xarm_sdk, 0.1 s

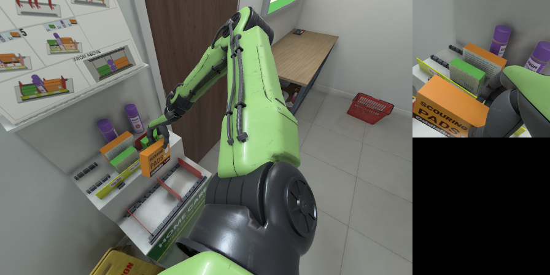R 465 -372 1103, -14 36 -92, 99 10 -11, 34, tips 15 22 124, 24 70 125, 6 70 125, -10 42 57. Base. Head -62 48. Camera 87 -70 1636, 32 -59 -74, -88 -47 0
arm.set_servo_cartesian([465.0, -371.6, 1103.4, -173.2, -21.8, 93.1])
arm.set_gripper_position(300)
arm.move_thumb(15.0, 21.5, 124.2)
arm.move_index(23.6, 70.3, 125.1)
arm.move_middle(6.3, 70.5, 124.8)
arm.move_ring(-9.8, 42.4, 56.5)
base.move(0.0, 0.0, 0.0)
head.move(-61.9, 48.0)

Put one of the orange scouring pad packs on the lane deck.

arm.set_servo_cartesian([442.2, -375.2, 1055.4, -173.2, -12.8, 89.6])
arm.set_gripper_position(169)
arm.move_thumb(17.0, 42.3, 118.6)
arm.move_index(22.5, 60.0, 122.6)
arm.move_middle(6.3, 60.3, 121.2)
arm.move_ring(-9.7, 41.7, 57.0)
head.move(-61.8, 48.0)
